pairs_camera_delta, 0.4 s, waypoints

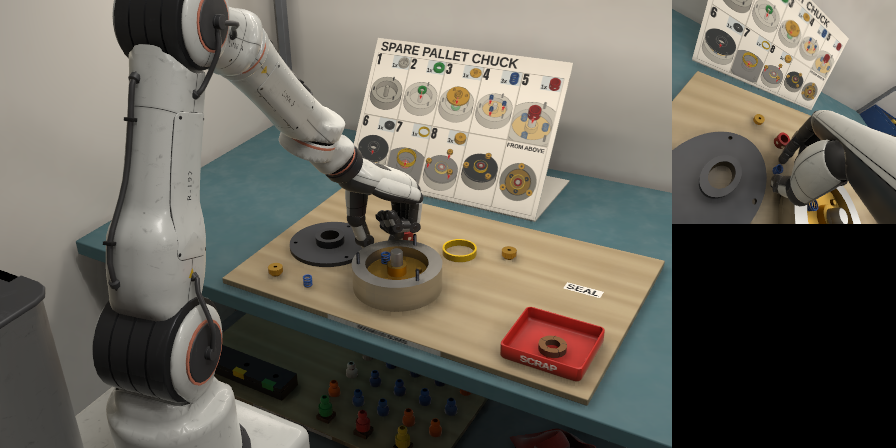R 81 35 1451, 6 87 48, 85 -30 43, 9, tips 21 45 177, 22 89 178, 9 62 105, -14 57 93, -31 55 85. Base. Camera 776, -6 -87 -49

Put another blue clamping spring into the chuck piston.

position x=-1 y=+0 z=+1 rotation rx=+0.0 ry=-0.1 rz=+0.0 grip=-8 thumb thumb_x=+0 thumb_y=+5 thumb_z=+0 index index_x=+0 index_y=-6 index_z=+0 middle middle_x=+0 middle_y=+0 middle_z=+1 ring ring_x=+0 ring_y=+0 ring_z=+0 little little_x=+1 little_y=+0 little_z=-1
